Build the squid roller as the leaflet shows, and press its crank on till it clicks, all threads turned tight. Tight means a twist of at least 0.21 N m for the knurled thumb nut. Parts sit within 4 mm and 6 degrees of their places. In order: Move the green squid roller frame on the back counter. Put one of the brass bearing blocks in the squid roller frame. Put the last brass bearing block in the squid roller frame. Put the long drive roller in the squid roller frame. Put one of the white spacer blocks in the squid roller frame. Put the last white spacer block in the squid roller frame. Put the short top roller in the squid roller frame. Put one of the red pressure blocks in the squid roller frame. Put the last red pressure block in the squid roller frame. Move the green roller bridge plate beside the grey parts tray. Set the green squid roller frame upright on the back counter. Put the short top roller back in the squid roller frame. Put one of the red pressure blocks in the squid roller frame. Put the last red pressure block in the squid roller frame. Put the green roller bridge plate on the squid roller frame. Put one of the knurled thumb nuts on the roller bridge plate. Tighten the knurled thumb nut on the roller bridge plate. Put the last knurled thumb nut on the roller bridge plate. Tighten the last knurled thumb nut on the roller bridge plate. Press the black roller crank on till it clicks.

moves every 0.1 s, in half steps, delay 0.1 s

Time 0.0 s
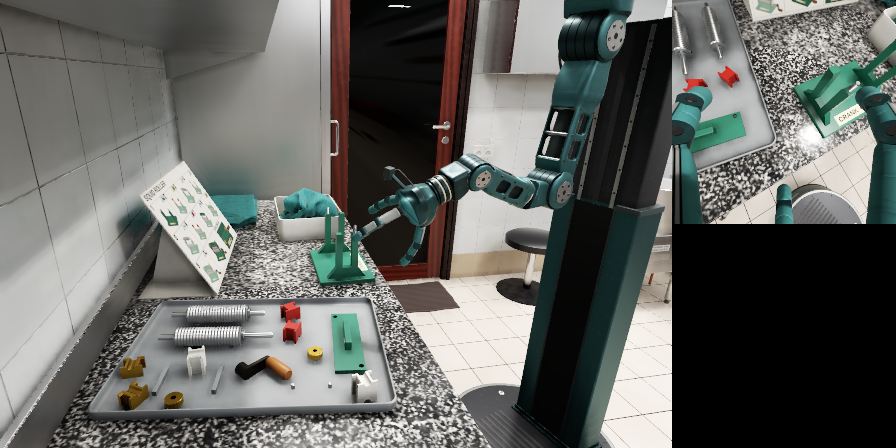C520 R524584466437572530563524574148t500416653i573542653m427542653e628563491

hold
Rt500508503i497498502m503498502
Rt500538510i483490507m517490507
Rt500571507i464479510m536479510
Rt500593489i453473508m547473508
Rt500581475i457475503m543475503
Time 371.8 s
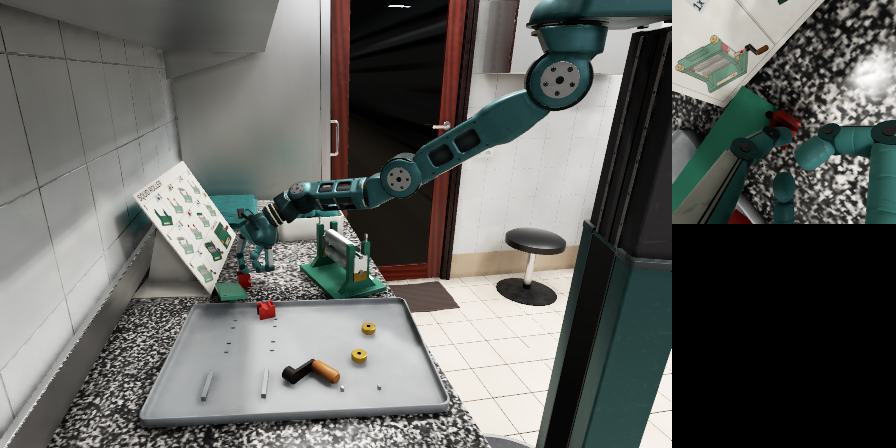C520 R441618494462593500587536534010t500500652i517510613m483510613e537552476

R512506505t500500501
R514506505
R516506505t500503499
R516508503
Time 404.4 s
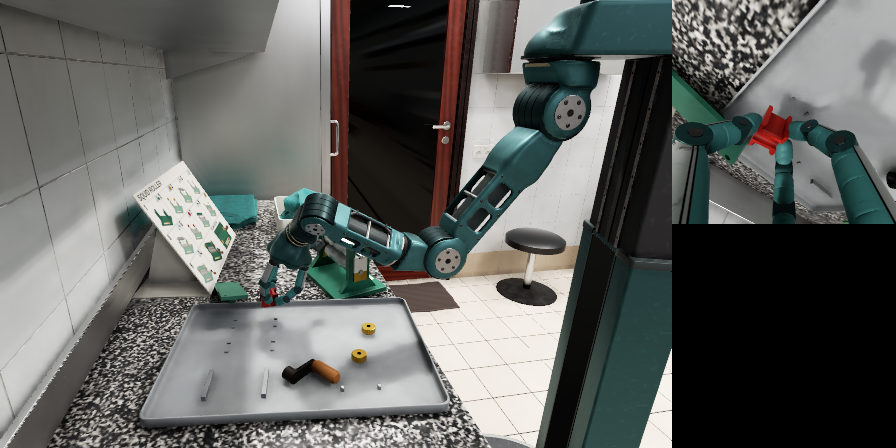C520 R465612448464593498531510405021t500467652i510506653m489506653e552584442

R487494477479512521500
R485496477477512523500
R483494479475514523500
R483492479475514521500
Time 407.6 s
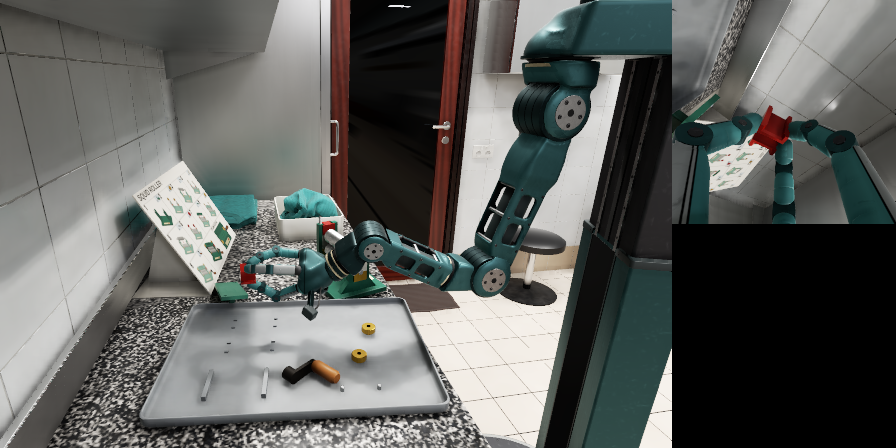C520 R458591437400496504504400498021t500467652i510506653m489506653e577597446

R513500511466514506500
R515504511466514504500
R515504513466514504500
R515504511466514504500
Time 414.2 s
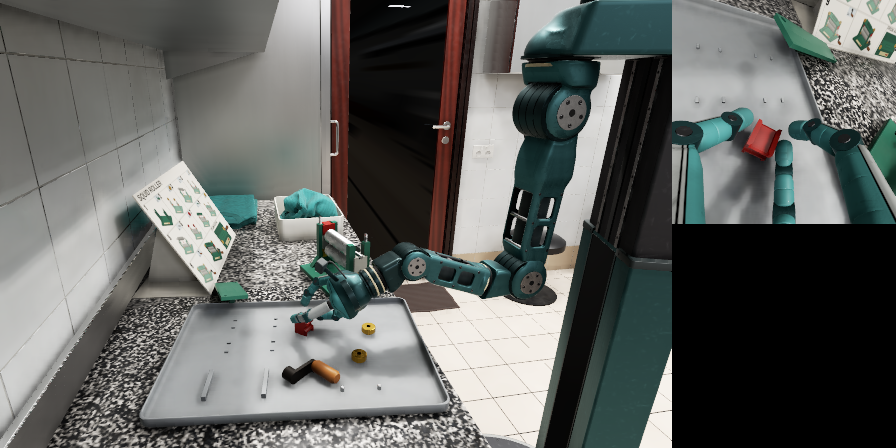C520 R483616442427556539548503587031t500457652i512507652m488507653e597600449

R488484503478502465500
R488488501476502459500
R490490501474500453500
R490492503473500449500
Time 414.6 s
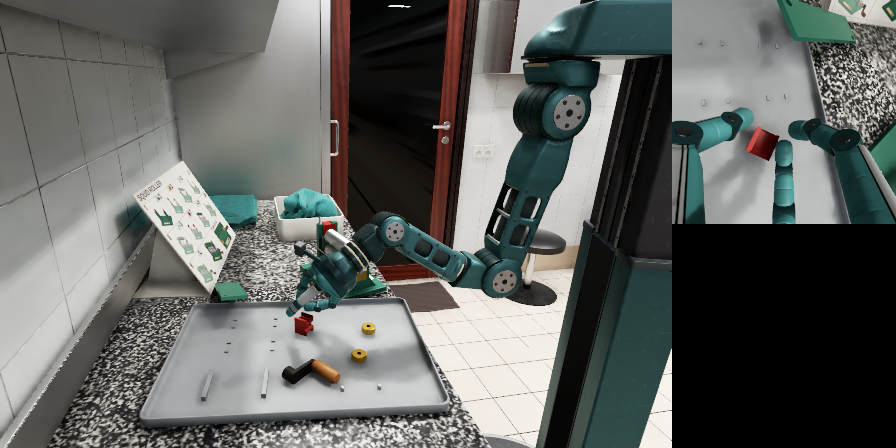C520 R482613443441575531550504586031t500457652i512507652m488507653e581598448

R490494505473500449500
R490496509473500449500
R489496511473500449500
R489498511475500449500
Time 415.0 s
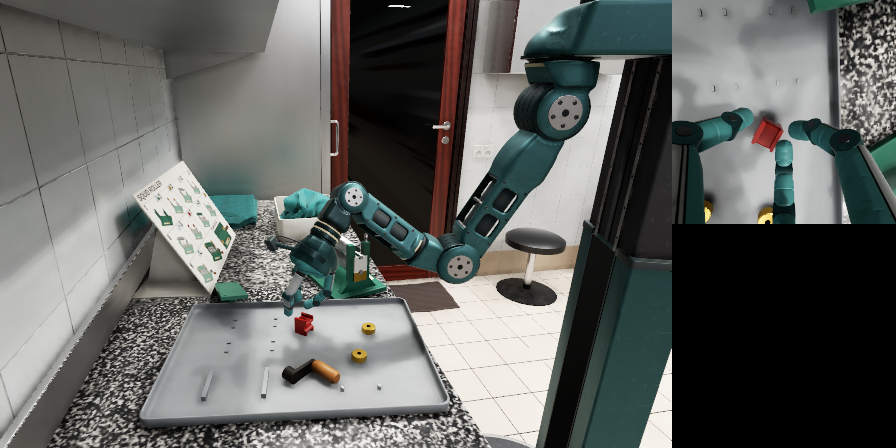C520 R480612443477597511551502586031t500457652i512507652m488507653e560590451

R489498511475500451500
R490498509476500457500
R494500508478500463500
R498500506482500469500
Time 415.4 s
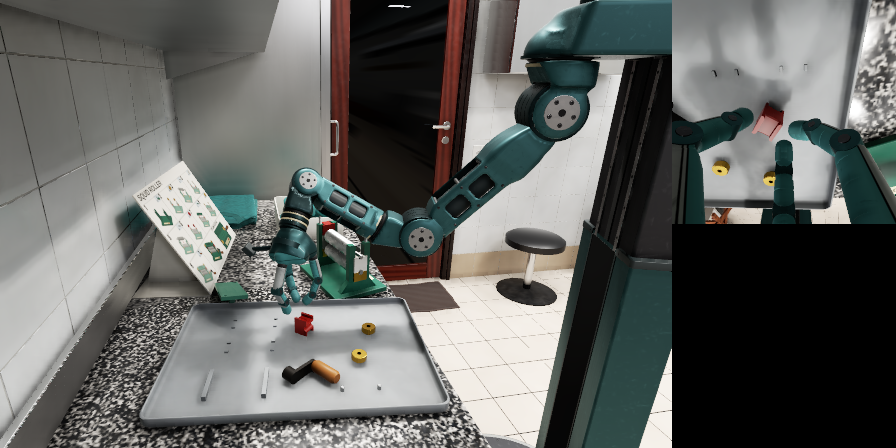C520 R479612445513599492551500586031t500457652i512507652m488507653e542577457

R500498504487502477500
R502498502489502483500
R502498502491502484500
hold
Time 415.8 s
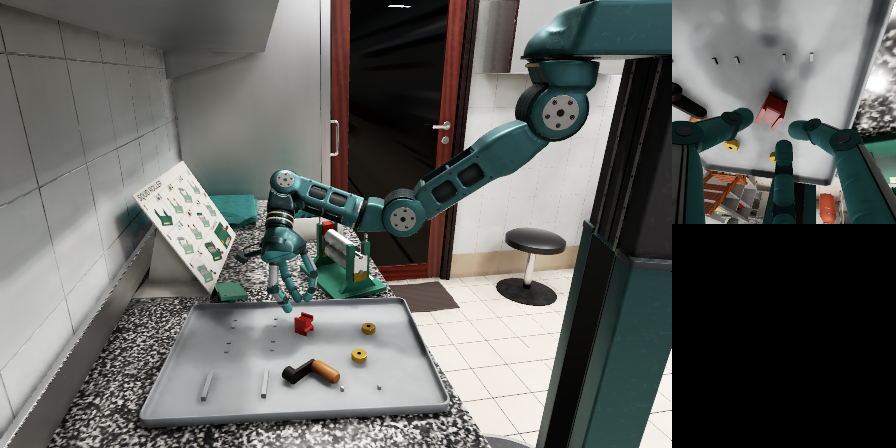C520 R479611445532593481552500585031t500457652i512507652m488507653e535568461

R500498500498500498500
hold
hold
Rt500497500i497498500m503498500
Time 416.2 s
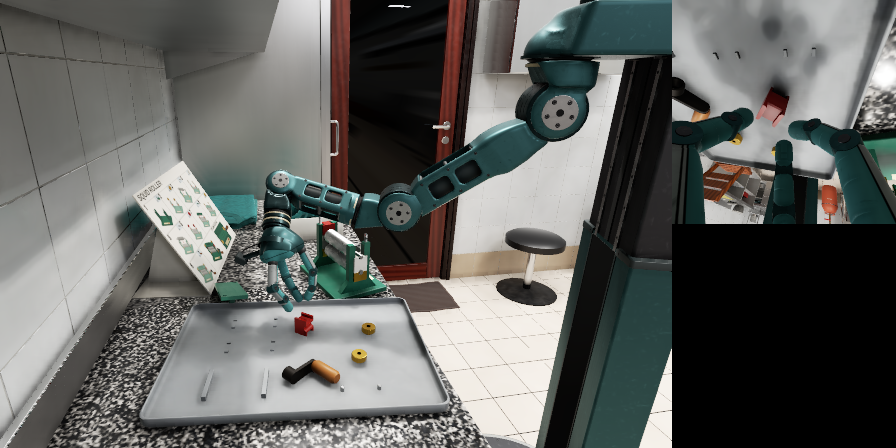C520 R480611445535591479552500585031t500457652i512507652m488507653e533566462

hold
Ri497498500
hold
hold
hold
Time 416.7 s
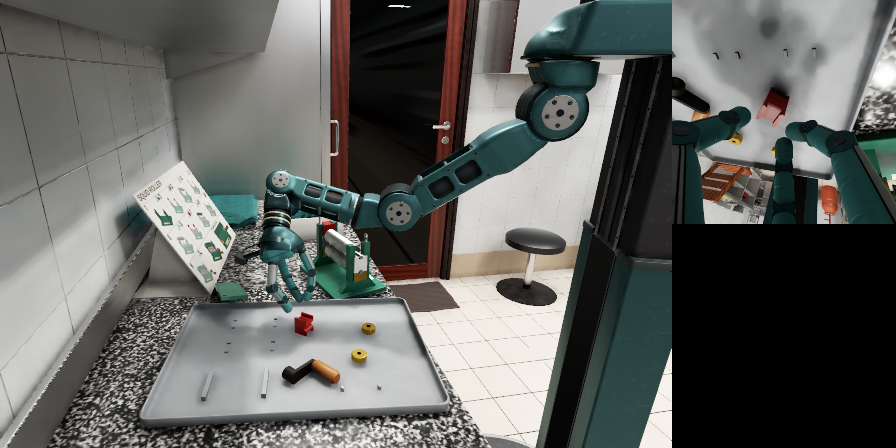C520 R480611445535591479552500585028t500454652i509505652m491505653e533566462

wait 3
R508520498
R516538495500498502500
R518540493
R514532491
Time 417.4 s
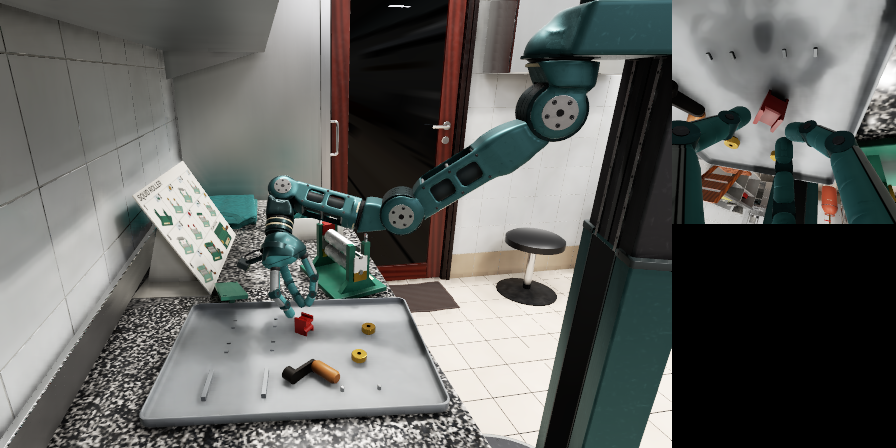C520 R481615445535591479552500586028t500454652i509505652m491505653e535569461

R510526491
R506520494
R502510496
hold
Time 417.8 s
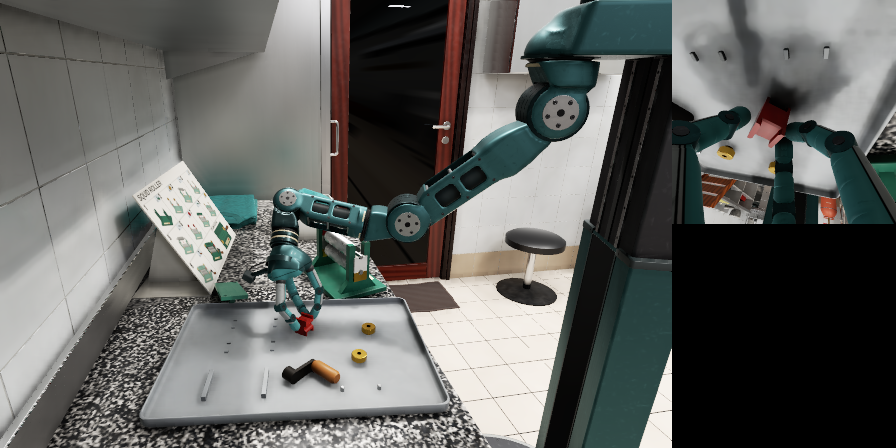C520 R483621443535591479551500586028t500454652i509505652m491505653e538572460

R500500500
hold
Rt500510500
Rt500515500
hold
Rt500510500
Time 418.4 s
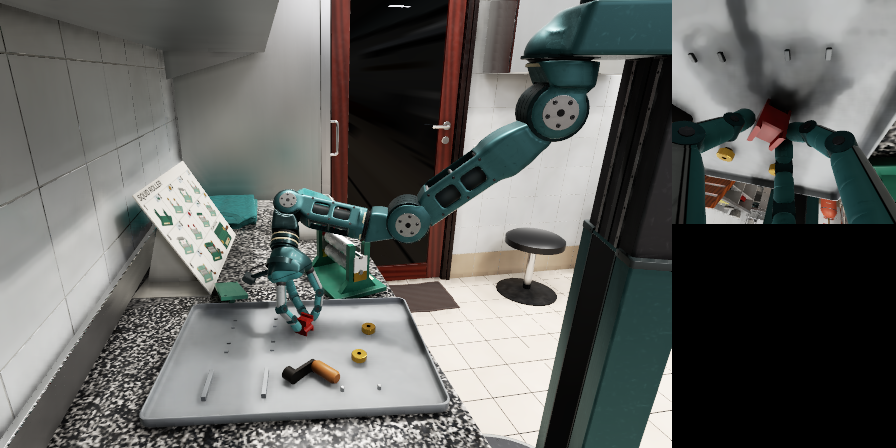C520 R483622443535592479551500586023t500462652i509505652m491505653e538572460

Rt500513499
Rt500516498i499499500m502499499
Rt500519496i498499500
Rt500520493i497498499m504498498
Rt500522490i496498498m505497497
Rt500521489i495497497m506496496
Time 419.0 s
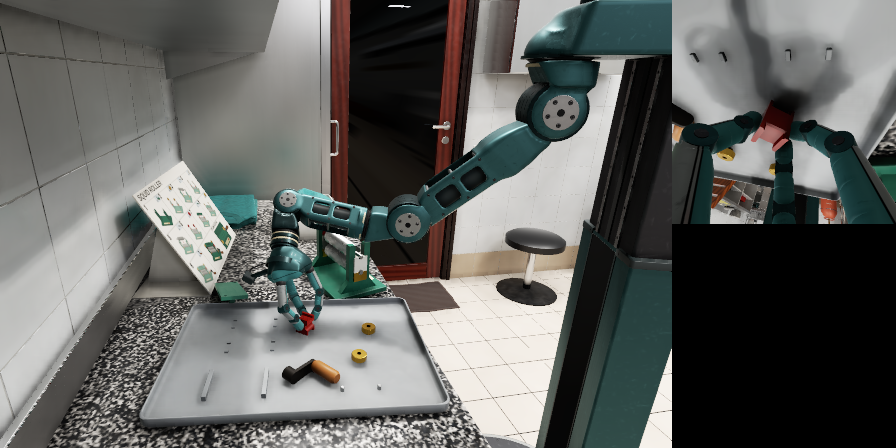C520 R483621443534592479552500586021t500467654i510506653m490506653e538572460

hold
hold
R500492500504500506500
R498484498509498514500
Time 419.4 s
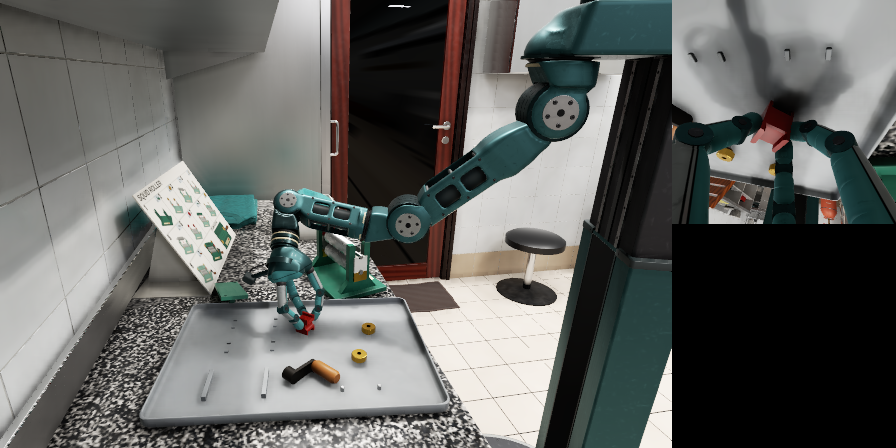C520 R483621443534592479552500586021t500467652i510506653m490506653e538572460

R500484496513498519500
R502488496515500521500
R504490496515500525500
R504492496516500529500
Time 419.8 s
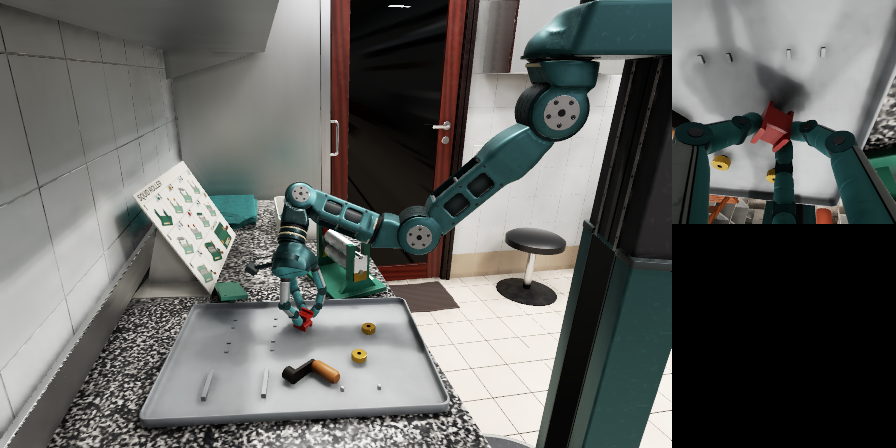C520 R483619443520597489551499586021t500467652i510506653m490506653e543578457

R506496494518500531500
R508498494518502531500
R506500494518502531500
R506500496518500531500
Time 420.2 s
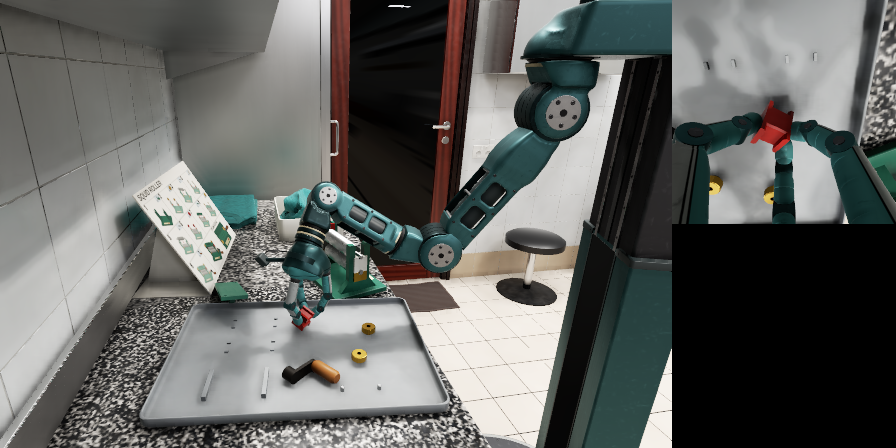C520 R483618442500600501552500586021t500467652i510506653m490506653e554586453

R506502496518500531500
R506502496518500531500
R504502496518500531500
R504504498518502531500
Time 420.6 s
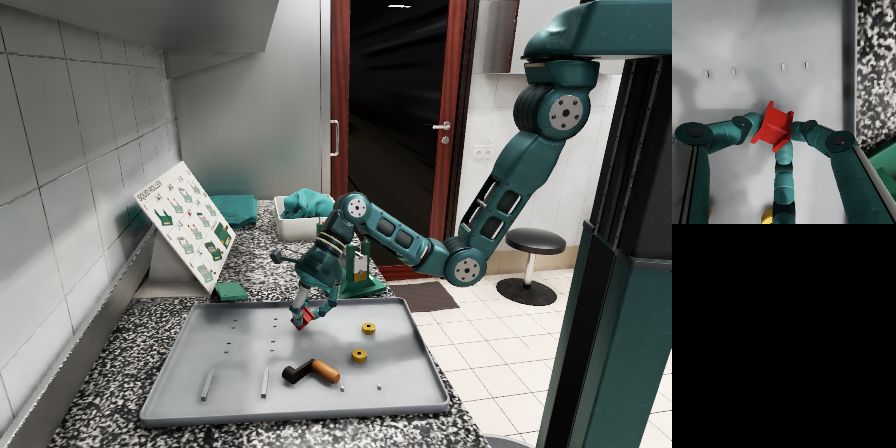C520 R484619441474595516552500585021t500467652i510506653m490506653e566593449

R504506498518502531500
R504506498520502531500
R504506500520500531500
R506504500518500529500
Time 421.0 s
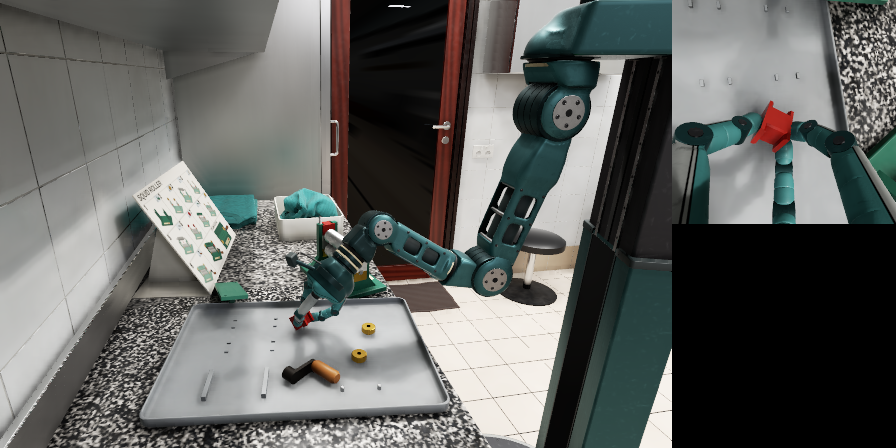C520 R484619441453583529553500585021t500467652i510506653m490506653e579597447

R506502500515500527500
R506502498515498523500
R506502498513498519500
R506500498509498516500
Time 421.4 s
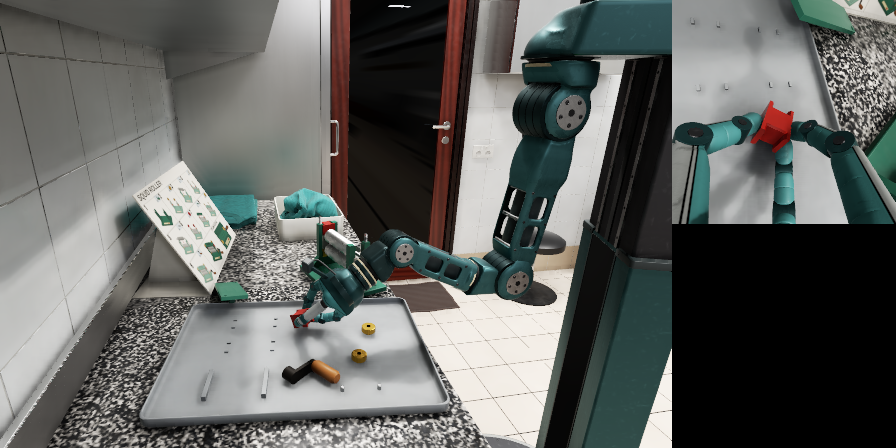C520 R485620441438569538552500585021t500467652i510506653m490506653e590600448

R504500500505498510500
hold
hold
R500504500502502500500
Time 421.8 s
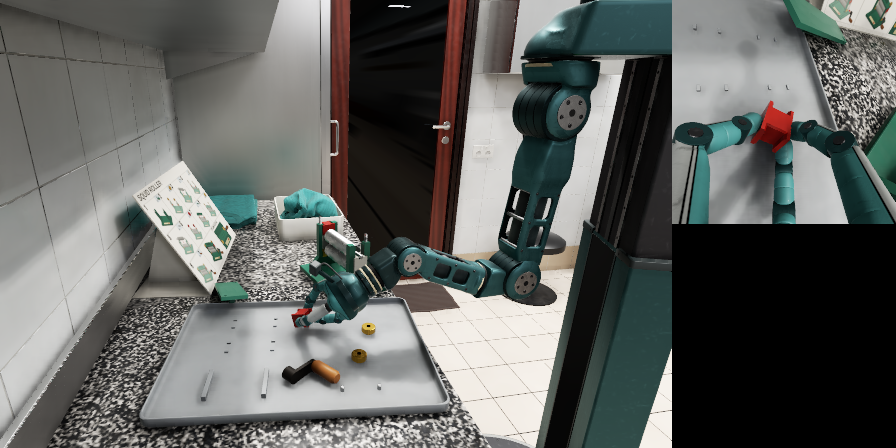C520 R485620441434564539552501586021t500467652i510506653m490506653e594600449

R500510500504504502500
R500512500506504502500
R500510502504504502500
R500506502
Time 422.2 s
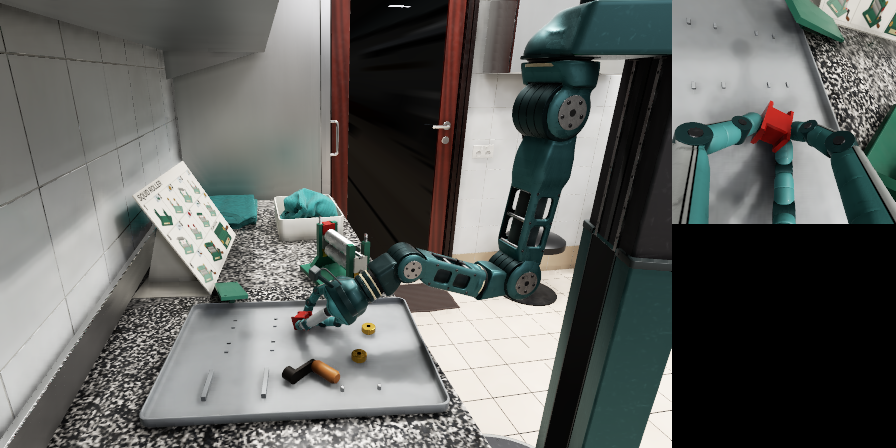C520 R485622441435562543554498584021t500467652i510506653m490506653e595600448

R500502500
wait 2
Rt500488500i503502500m497502500
Rt500481499i505503500m495503500
Rt500476498i506503500m494503500
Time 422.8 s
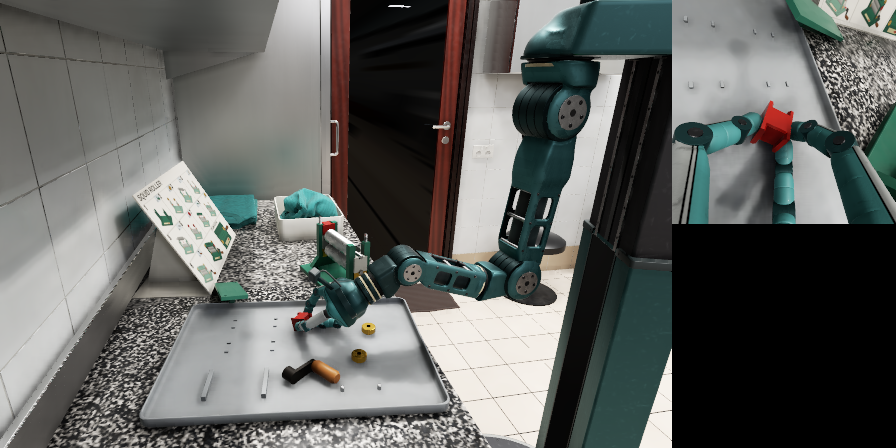C520 R485622442435562544554498584022t500465652i510506653m490506652e595600448

Rt500490500i503502500m497502500
Rt500505501i499500500m501500500
Rt500511502
Rt500509501i498499500m502499500
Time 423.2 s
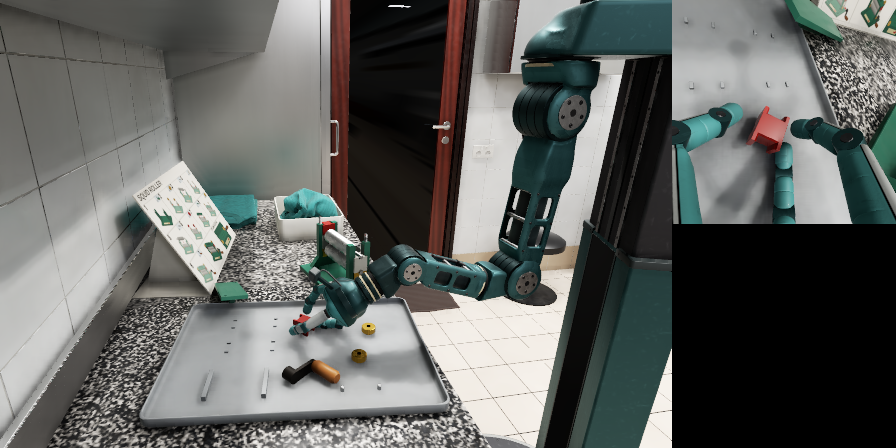C520 R485622442434562544554498584040t500448652i514508653m485508652e595600448

hold
hold
R498486502498502496500
R496470502496502492500
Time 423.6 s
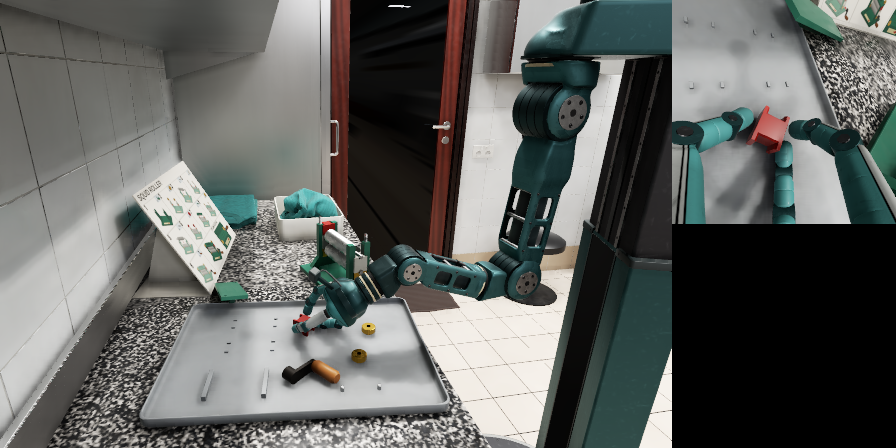C520 R485622442435562544554498584032t500457653i513507653m487507652e595600448

R490466501489504489500
R488472499485504481500
R486478497478504471500
R484484495472504463500
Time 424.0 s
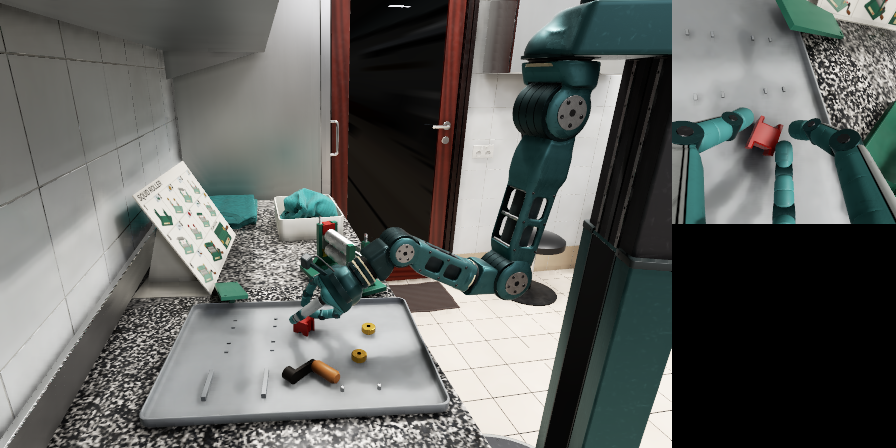C520 R484616442442571540556499583031t500457653i513507653m487507652e587599447

R486486495468504456500
R490486497466502454500
R496482502470498456500
R502482506474496459500
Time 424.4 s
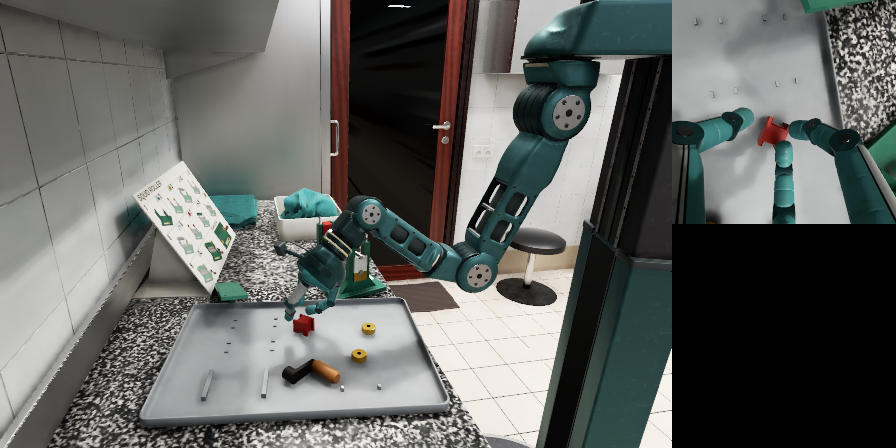C520 R481614440467592522558501581031t500457653i512507653m487507652e568594447

R505480510478496465500
R507482512482496471500
R507484512487496479500
R507486510489496483500
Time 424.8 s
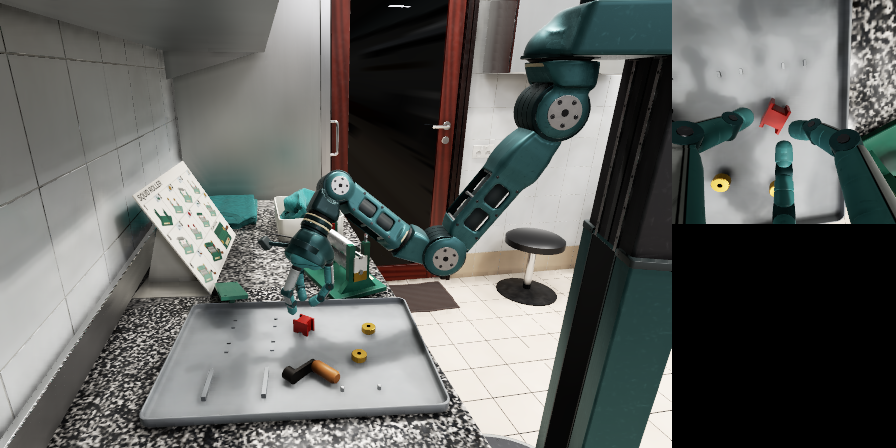C520 R483610441493600505555500583031t500457653i512507653m487507652e554586451

R504490506
hold
R500500500500500500500
hold
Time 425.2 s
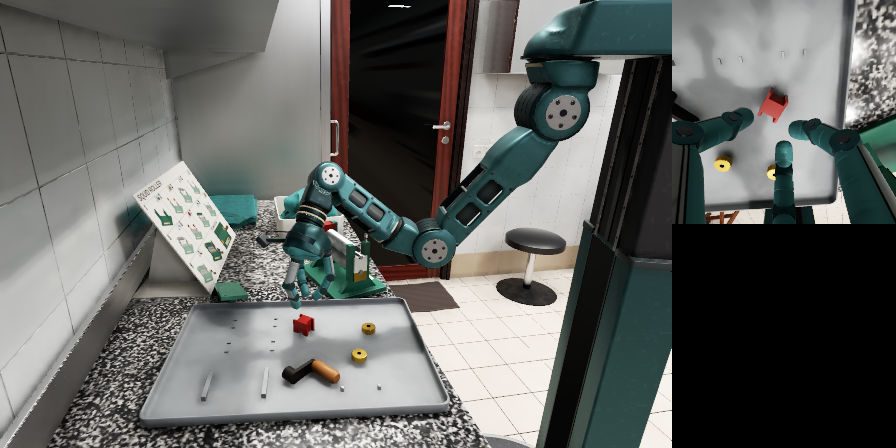C520 R484608443500600500554500584031t500457653i512507653m487507652e550584453

Rt500496500i496498500m504498500
hold
Rt500497500
hold
hold
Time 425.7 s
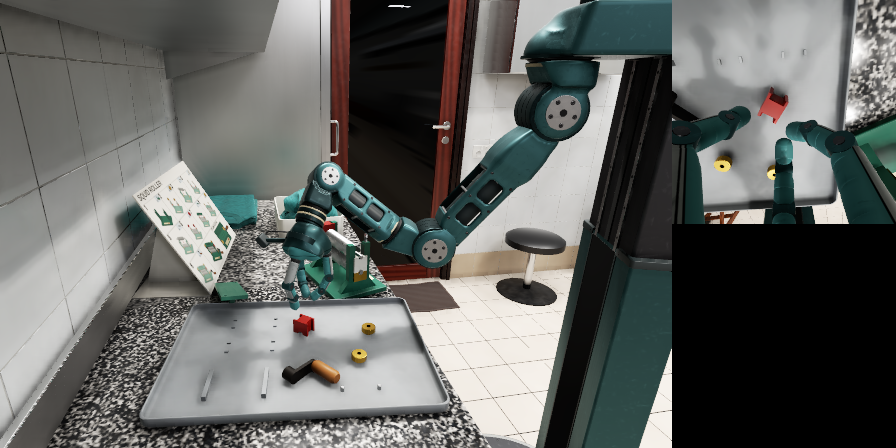C520 R484608443500600500554500584028t500454652i509505653m491505652e550584453

hold
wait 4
R500518502
R500536502500498500500
R500542502
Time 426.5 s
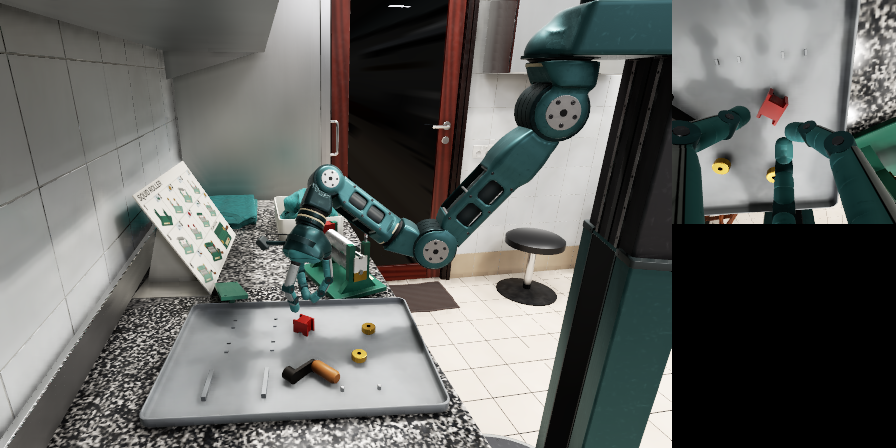C520 R484611443501600500554499584028t500454652i509505653m491505652e551584453

R500540502
R502534502
R500528500
R500522498
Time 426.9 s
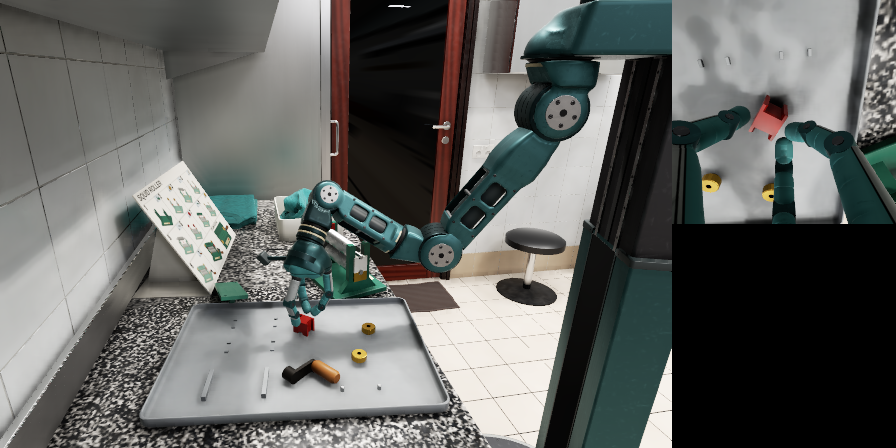C520 R484619443501600500553500585028t500454652i509505653m491505652e554586453

R500518498
hold
R498502500
hold
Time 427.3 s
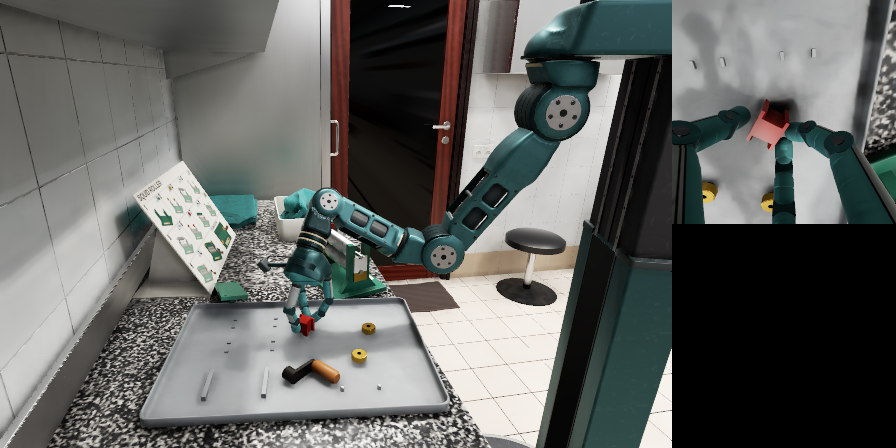C520 R484622443500600500553499585028t500454652i509505653m491505652e555587453

hold
Rt500511500
Rt500515500
hold
Rt500511499
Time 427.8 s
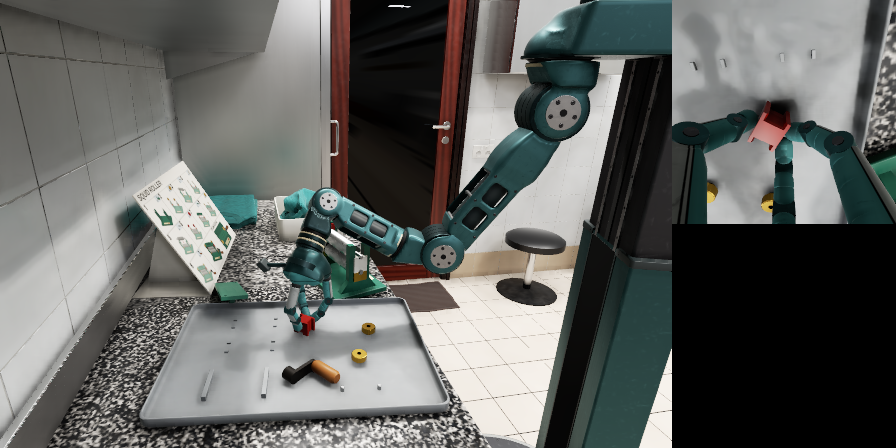C520 R484622443500600500553500585022t500463653i509505653m491505652e555587453

Rt500514498
Rt500517497m501499500
Rt500520495i499499499m502499500
Rt500521493i498499498m503498499
Rt500523490i496498497m505497498
Rt500523489i495497496m506497497
hold
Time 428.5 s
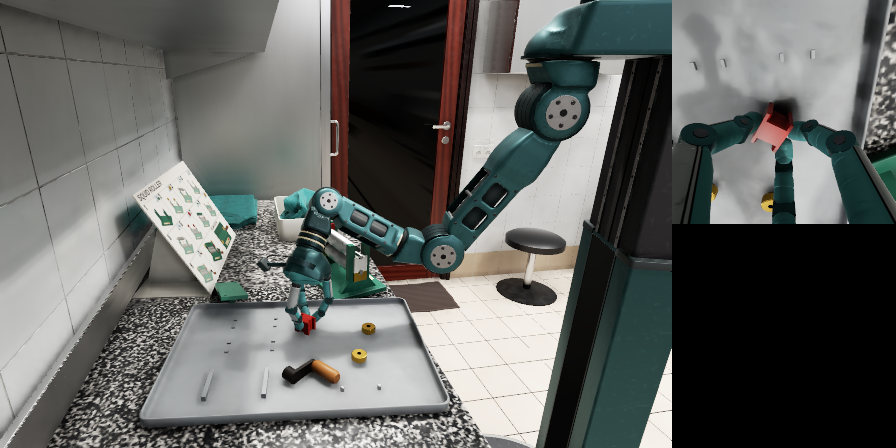C520 R484621443500600500553500585021t500467654i510506653m490506653e555587453

hold
hold
R500492500e502494500
R500480500e502482500
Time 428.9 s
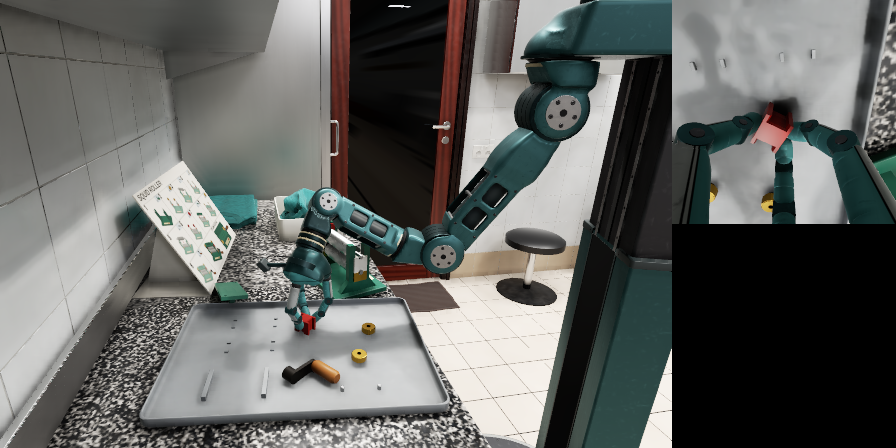C520 R484622443500600500553500585021t500467653i510506652m490506653e555587453

R500466498e502468500
R500454500e500460500
R500446500e498456500
R500448500e498456500
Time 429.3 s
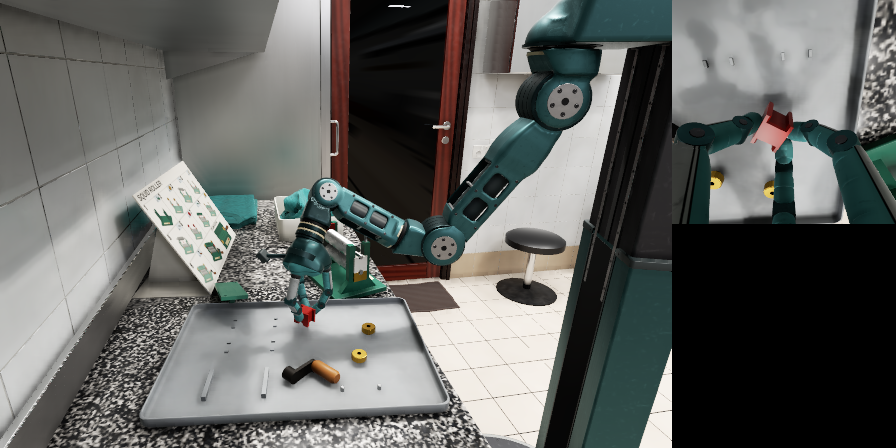C520 R484615443500600500553499585021t500467653i510506652m490506653e555581453

R500456500e500458500
R502460500e502460500
R502460500e502460500
R500458500e500460500
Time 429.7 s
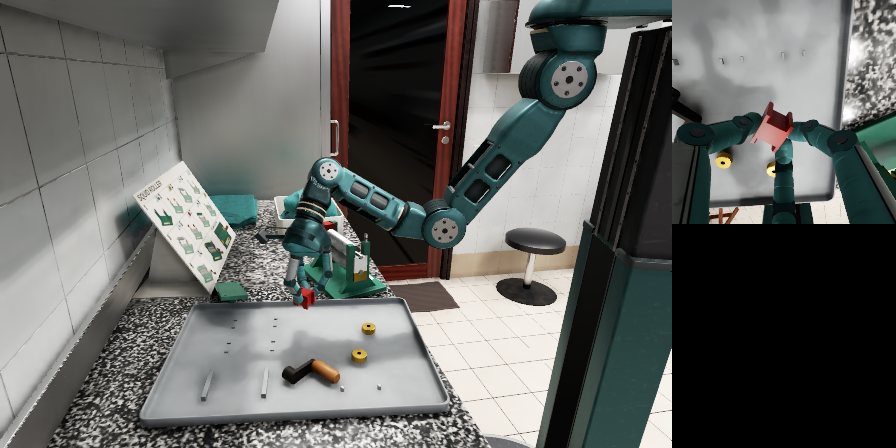C520 R484605443500600500553500585021t500467653i510506652m490506653e554572453

R500458500e500460500
R500458500e500460500
R500460500e502460500
R500460500e502460500
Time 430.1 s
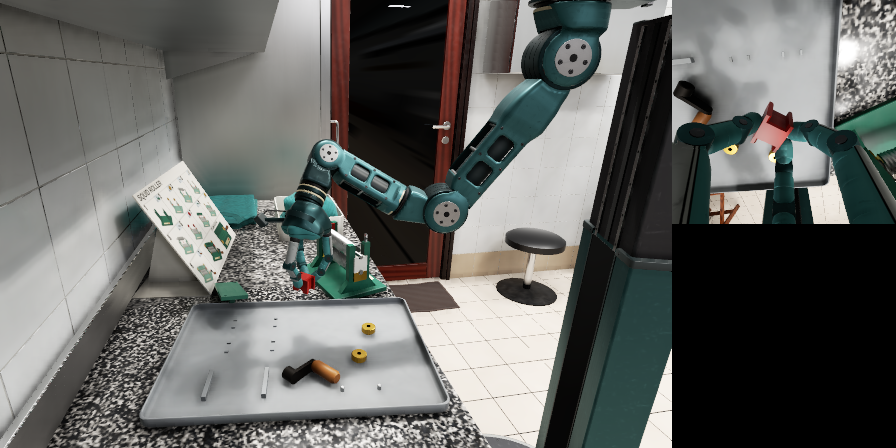C520 R484596443500600500553500585021t500467653i510506652m490506653e554563453

R500460500e500460500
R500464500e502462500
R500474500e504464500
R502488500e506480500
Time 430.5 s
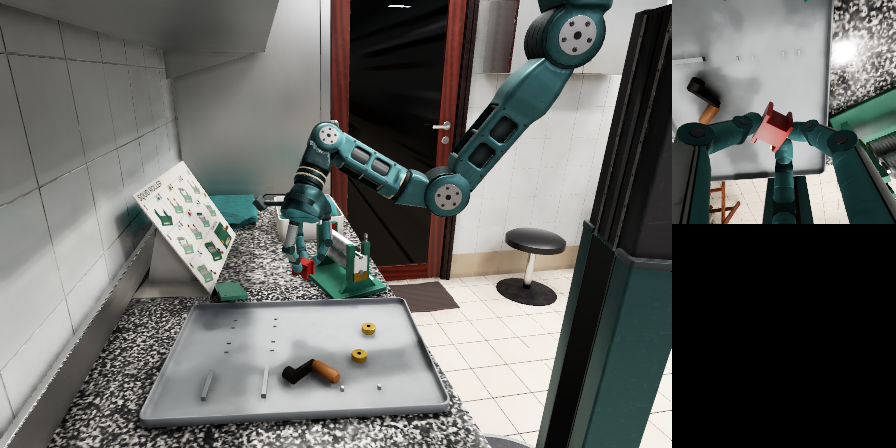C520 R484587443500600500553500585021t500467653i510506652m490506653e554554453

hold
R500498500
hold
hold
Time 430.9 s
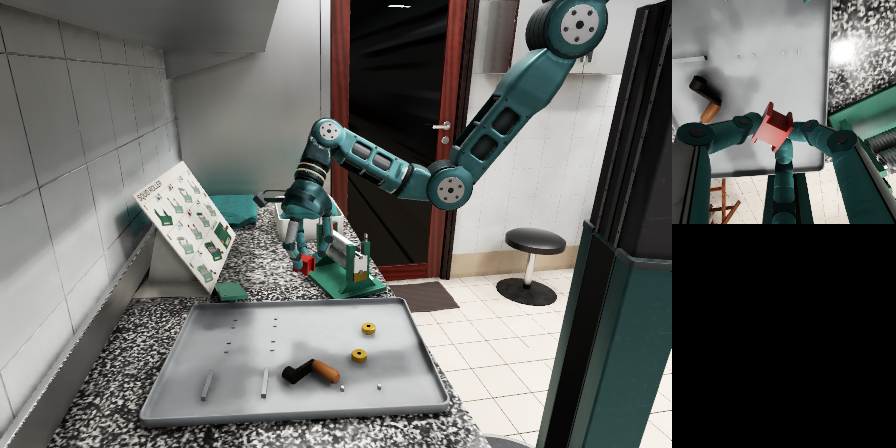C520 R484586443501600500553499585021t500467653i510506652m490506653e555552453

R496498508504494506500
R493496514509488510500
R489496519513486511500
R485496523515482513500
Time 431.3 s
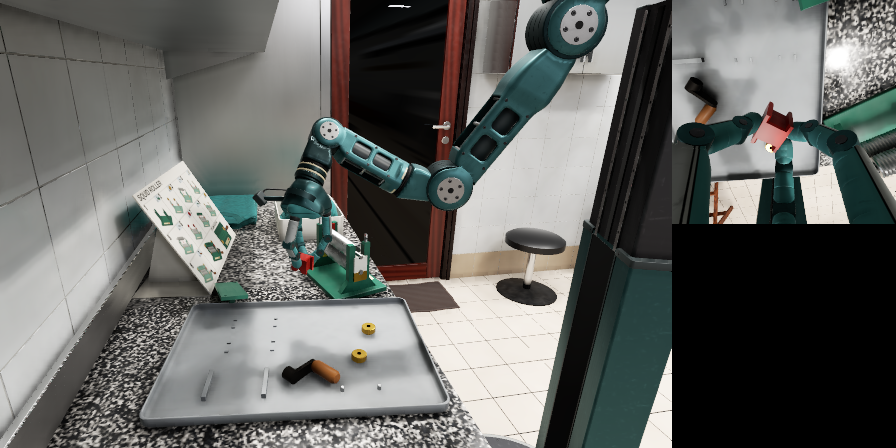C520 R483586444497600503549499587021t500467653i510506652m490506653e555552453

R483494527517478517500
R481492529519476519500
R479490529521476517500
R481490527523476517500
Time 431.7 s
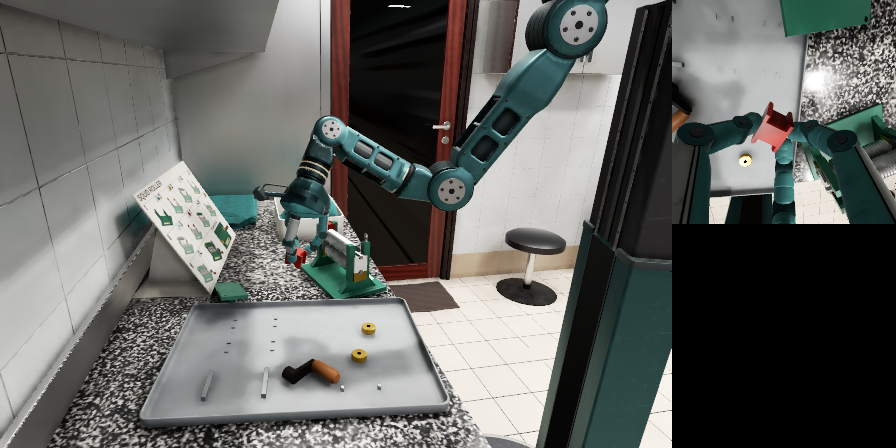C520 R479585450484598514536492593021t500467653i510506652m490506653e556552453

R481488525523474517500
R481486523523474517500
R481484523523474517500
R481484523523474515500
